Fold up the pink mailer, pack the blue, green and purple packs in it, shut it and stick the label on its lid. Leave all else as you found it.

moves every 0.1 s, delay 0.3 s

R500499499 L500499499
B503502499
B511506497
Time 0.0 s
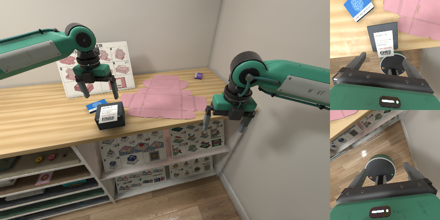C540 R549588330500600500600500493110e635545295 L436578364499600500600501493110e366537305

R500500500 B522513495
B533519492
B542524489
B550528488
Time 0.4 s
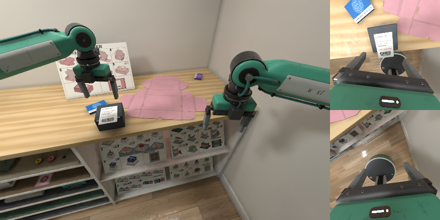C539 R549588330500600501600500493110e635545296 L436578365499600500600501493110e366537305

B554531487
B556532486
B556532485
B553530487
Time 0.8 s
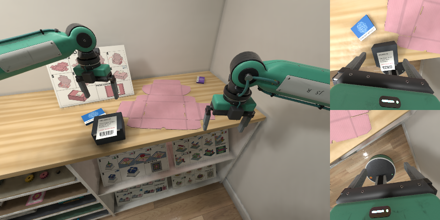C540 R549588330500600500600500493110e635545295 L436578365499600499600501493110e366537305

B549528488
B541524490
B532518492
B522512494
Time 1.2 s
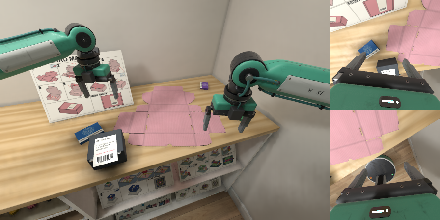C540 R549588330500600500600500493110e635545294 L436578364499600499600501493110e366537304

B511506497
hold
hold
hold
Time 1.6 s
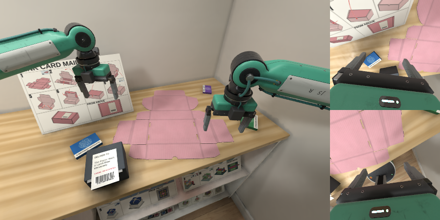C540 R549588329500600500600500493110e636545293 L437578364499600499600501493110e366537303

hold
R494502501500507500500 L515511500493498500500
R489503500500515500500 L529520498486496500500
R487503500500519500500 L537526498482495500500
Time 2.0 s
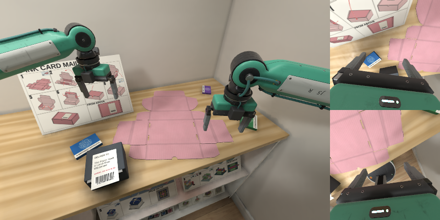C540 R549588330500600500600500493110e635545295 L436578365499600500600501493110e366537305

R487503500500519500500 L534524498483495500500
R486503499501518500500 L522514498490496500500
R486503498501518501500 L508504498
R486503498500518501500
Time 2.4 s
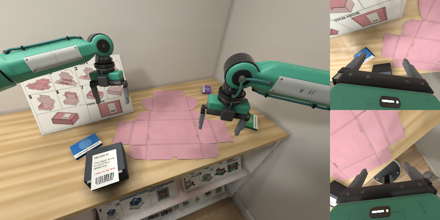C540 R544589330500600500595500469110e631544298 L449588364500597477600500499110e377540316

R486503499500519500500e489496509
R487503500500518500500
R487503500501518500500
R487503500501518500500
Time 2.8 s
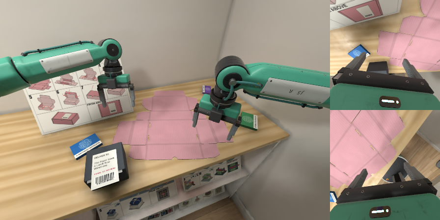C540 R538591330500600500583500445110e627543302 L452589364500597474600500501110e379541318

R487503500500518500500
R486503499500518501500
R486504499500518501500
R486503499501519500500
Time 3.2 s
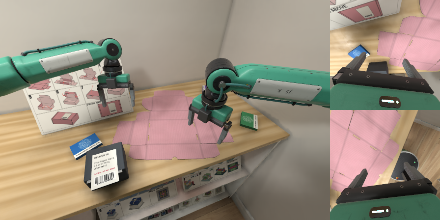C540 R533593330500600501566500425110e623542306 L451589364500597474600500501110e379541317

R487503500501519500500
R487503500500518500500e487496508
R487504499500518501500
R486503499500518501500
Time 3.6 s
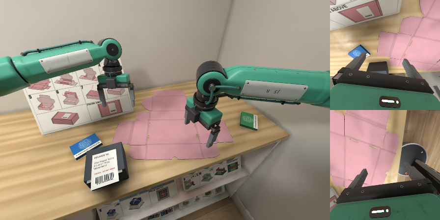C540 R527594330500600501546501411110e619542308 L451589364500597474600500501110e379541317

R487503499500518500500
R487503500500518500500
R488503500501517500500
R493502499501510500500
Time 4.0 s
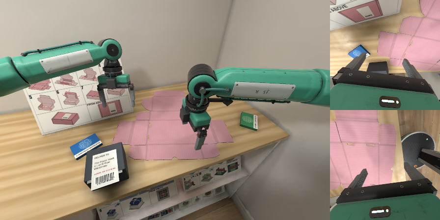C540 R521596331500600501517501402110e613540312 L451589364500597474600500501110e379541317

R498500499500504500500
hold
hold
hold
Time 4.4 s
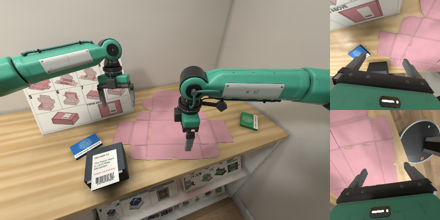C540 R518598331500600501501501400110e610540314 L452589364500597474600500501110e379541317

hold
R501499498 L501498498
R501498497
hold
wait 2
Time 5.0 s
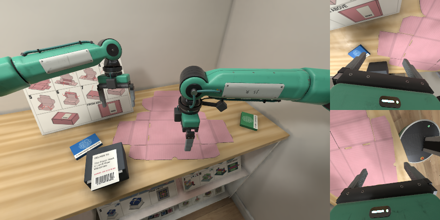C540 R518597331500600501501501400110e610540314 L452589363500597474600500501110e379541317

R500518501
R501537502500499500500
R501546502e498524505
R501542501e498521504
R500531500e498516503
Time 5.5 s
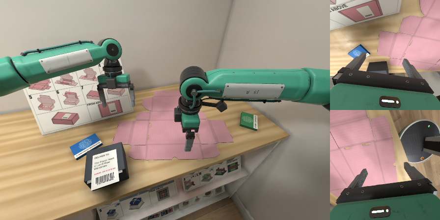C540 R518602331500600501501501400110e610544315 L452589363500597475600500501110e379541317

R500519499
R500511499
R501509499
hold
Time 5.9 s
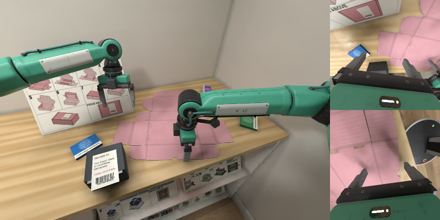C540 R518618332500600501502501400110e609551316 L452589363500597474600500501110e379541317

R501505499
hold
hold
R501504499499500500477
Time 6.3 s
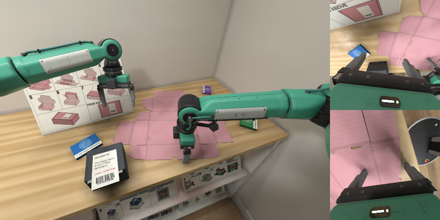C540 R518620332500600503502503400110e609552317 L452589364500597475600500501110e379541318

hold
hold
hold
hold
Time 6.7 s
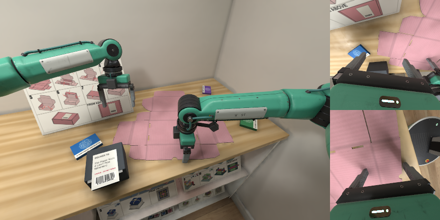C540 R518620332500600503502503400090e609552316 L452589364500597474600500501110e379541318

R501505499
R501505499497500500490
R501506500491500500500
R500500500500500500500
R500499500500500500503
hold
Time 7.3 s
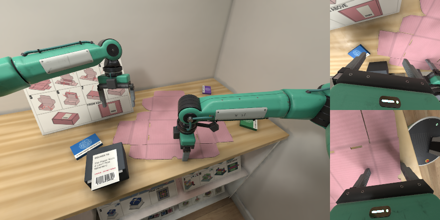C540 R518620332500600503502503400080e609552317 L452589364500597475600500501110e379541318

hold
hold
hold
R500494499
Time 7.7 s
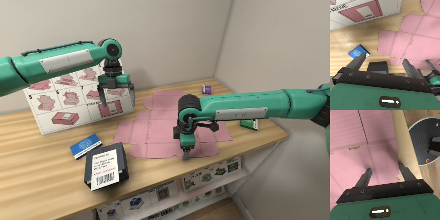C540 R518620332500600503502503400083e609551316 L452589363500597474600500501110e379541317

R500487499499500500528
R501473499
R501464499499500500500
R501473499
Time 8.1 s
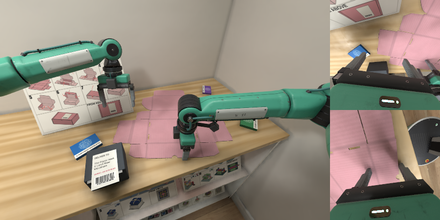C540 R518619332500600503502503400082e609551316 L452589363500597474600500501110e379541317

hold
R500499499
R500500499
hold
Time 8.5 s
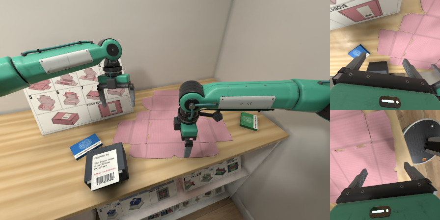C540 R518608332500600502502502400110e610546315 L452589363500597475600500501110e379541317

hold
R500519503
R500536507500499500500
R500534506
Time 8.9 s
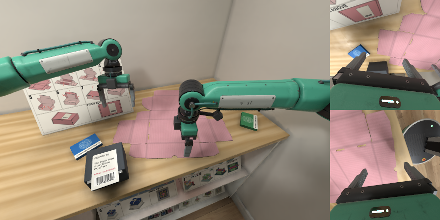C540 R518608332500600501502501400110e610546315 L452589363500597474600500501110e379541317

R500518502
R500509499
R501505498
R501505498
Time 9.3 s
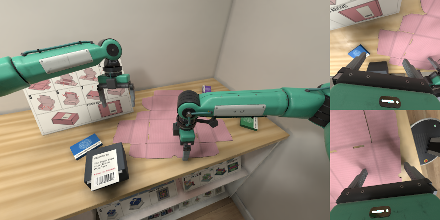C540 R518619334500600501503501400110e609552316 L452589363500597474600500501110e379541317

R501505498498500500477
R501504498
hold
hold
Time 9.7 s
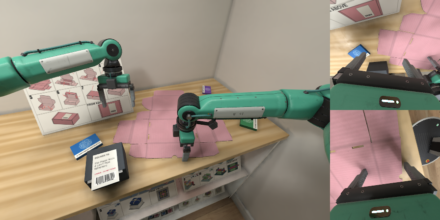C540 R518620335500600503503503400108e609553317 L452589364500597475600500501110e379541318

R501505499
R501506499
R501507500496500500490
R501508501493500500500e496504502
R500509501490500500500
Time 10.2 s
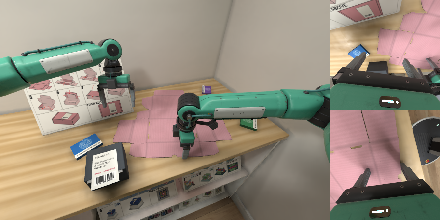C540 R518620335500600503503503400090e609553317 L452589364500597475600500501110e379541318

R501510502489500500500
R501510502488500500500
R501510501488500499500
R501510501487500499506
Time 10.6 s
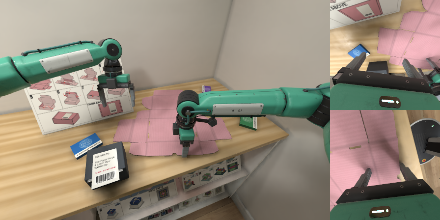C539 R517619336500600495503495400084e608552318 L452589364500597475600500501110e380541319

R501509501486500499500
R501509501486500500490
R501510501487500500500
R501510501487500500500
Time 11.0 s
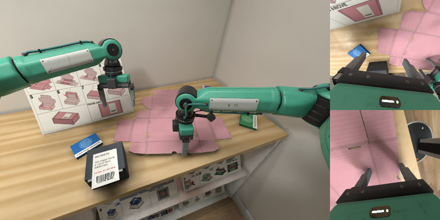C539 R517618336500599485503485401083e607553319 L452589364500597475600500501110e380541319

R501510501487500499500
R501510501487500499504
R501510501488500500500
R501510501488500500500
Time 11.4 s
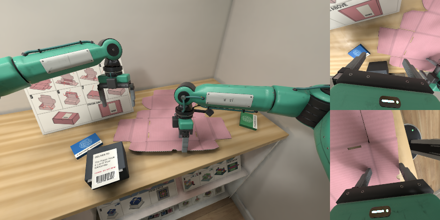C539 R517616336500596471503471404082e604555320 L452589364500597475600500501110e380541319

R501510501488500500500
R501510500488500499490
R501510500488500499500
R501511500488500499493
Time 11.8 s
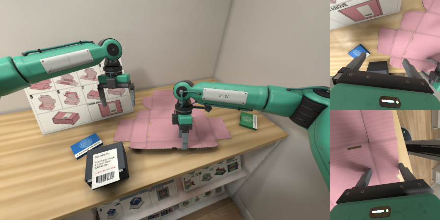C539 R517615337501591459503459409081e602557321 L452589364500597475600500501110e380541319

R501511501489500500500
R501512501489500500500
R501512500489500499500
R501512500489500499505
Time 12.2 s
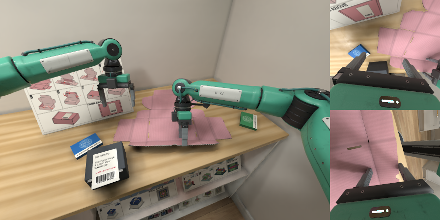C539 R517614337501585448503448415078e599559322 L452589364500597475600500501110e380541319

R501512500489500499500
R501513499491500500500
R502514498
R502512497e499503500
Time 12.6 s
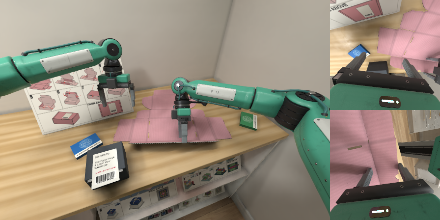C539 R517612338501578437502437422076e596561323 L452589364500597475600500501110e380541319

R502508497e498498501
R502503497498500500520e498496501
R501498497e498496501
R501493498e499496501
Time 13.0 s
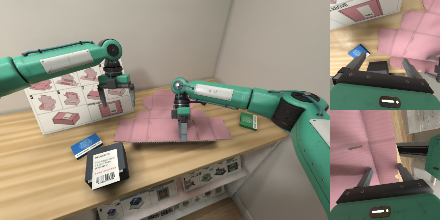C539 R518613339501575434502434425075e594563324 L452590364500597475600500501110e380542318

R502492499e499493500
R502490495504500500500e505485498
R501491488512500500500e512480495
R501494482517500500500
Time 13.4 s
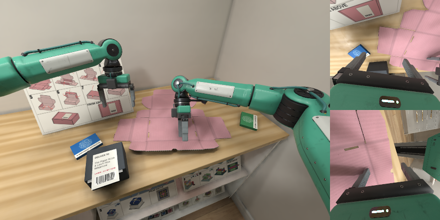C540 R518609338501574433502433426095e594557323 L452589364500597474600500501110e380541317

R501496482519500501500
R501497483519500501500 L511503501498500500500
R501498484519500501500 L530510505496500500500
R502499484519500501460 L545514507494500500500
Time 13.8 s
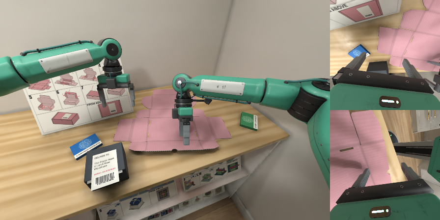C540 R518607332501587450502450413095e601549320 L452589363500597475600500501110e379541317

R502500484519500501460 L550515508493500500500
R501501484519501501460 L550515508492500500500e549508525
R500501484519501500460 L549515507493500500500
R500501484519500500460 L549515507493500500500
